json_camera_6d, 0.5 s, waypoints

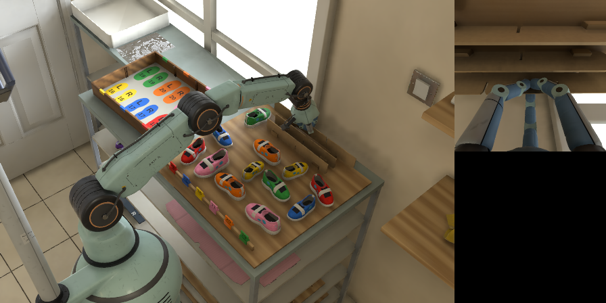R 286 -84 1855, 27 48 83, -19 -82 54, 3, tips 0 -7 147, 7 3 146, -11 7 147. Base. Camera 2144, 1 -70 -71
{"arm": {"position": [0.286, -0.084, 1.855], "rotation": [-0.944, 0.304, 0.131, -0.190, -0.821, 0.538], "gripper": 0.003, "thumb": [0.000, -0.007, 0.147], "index": [0.007, 0.003, 0.146], "middle": [-0.011, 0.007, 0.147]}, "base": [0.000, 0.000, 0.000]}

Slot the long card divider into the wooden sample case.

{"arm": {"position": [0.280, -0.116, 1.816], "rotation": [-0.943, 0.305, 0.131, -0.191, -0.821, 0.537], "gripper": 0.000, "thumb": [0.000, -0.002, 0.145], "index": [0.002, 0.001, 0.144], "middle": [-0.004, 0.003, 0.144]}, "base": [0.000, 0.000, 0.000]}
